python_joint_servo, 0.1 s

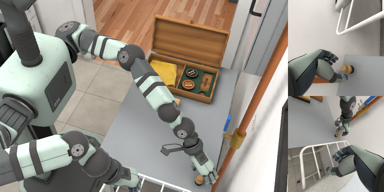R joints 149 49 46 113 57 -22 -54, 459 -234 174, -18 -10 -98, 86 47 -21, 30, tips 13 18 105, 17 61 106, 3 61 105, -11 61 102. L joints 107 -13 45 45 30 -15 -47, 674 -73 62, 12 7 -99, -82 57 -6, 51, tips 13 -7 104, 18 -71 105, 4 -72 105, -10 -71 102. Torso joints 590. Base. Camera 632 -554 1049, -20 59 -78, 94 34 1
right.servo_j([2.605, 0.852, 0.807, 1.976, 0.994, -0.376, -0.946])
right.gripper.move(0.030)
right.move_thumb(0.013, 0.018, 0.105)
right.move_index(0.017, 0.061, 0.106)
right.move_middle(0.003, 0.061, 0.105)
right.move_ring(-0.011, 0.061, 0.102)
left.servo_j([1.870, -0.219, 0.777, 0.794, 0.520, -0.266, -0.820])
left.gripper.move(0.051)
left.move_thumb(0.013, -0.007, 0.104)
left.move_index(0.018, -0.071, 0.105)
left.move_middle(0.004, -0.072, 0.105)
left.move_ring(-0.010, -0.071, 0.102)
torso.move(0.590)
base.move(0.000, 0.000, 0.000)

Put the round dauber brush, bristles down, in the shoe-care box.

right.gripper.move(0.031)
right.move_thumb(0.013, 0.017, 0.105)
right.move_index(0.018, 0.062, 0.105)
right.move_ring(-0.011, 0.061, 0.103)
left.servo_j([1.824, -0.226, 0.759, 0.781, 0.495, -0.240, -0.820])
left.gripper.move(0.044)
left.move_thumb(0.013, -0.012, 0.104)
left.move_index(0.018, -0.066, 0.105)
left.move_middle(0.004, -0.067, 0.105)
left.move_ring(-0.010, -0.066, 0.102)
